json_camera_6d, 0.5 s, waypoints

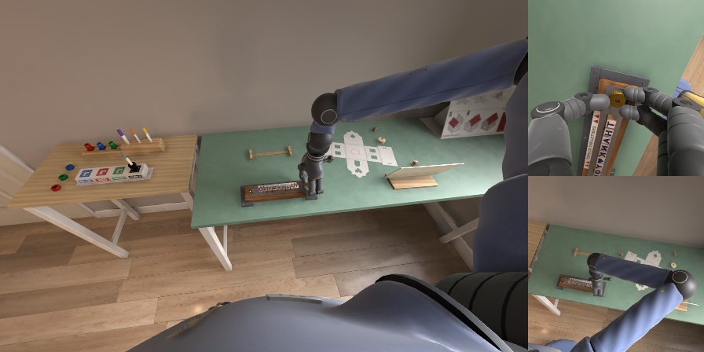R 180 44 819, 0 63 78, 28 75 -60, 17, tips 0 -21 158, 15 20 160, -15 16 158. Base. Camera 1499, 0 -62 -78
{"arm": {"position": [0.180, 0.044, 0.819], "rotation": [0.959, -0.221, 0.175, 0.282, 0.746, -0.604], "gripper": 0.017, "thumb": [0.000, -0.021, 0.158], "index": [0.015, 0.020, 0.160], "middle": [-0.015, 0.016, 0.158]}, "base": [0.000, 0.000, 0.000]}

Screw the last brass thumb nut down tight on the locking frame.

{"arm": {"position": [0.179, 0.044, 0.819], "rotation": [0.445, -0.699, 0.560, 0.896, 0.344, -0.282], "gripper": 0.016, "thumb": [0.000, -0.020, 0.158], "index": [0.015, 0.020, 0.160], "middle": [-0.015, 0.018, 0.159]}, "base": [0.000, 0.000, 0.000]}
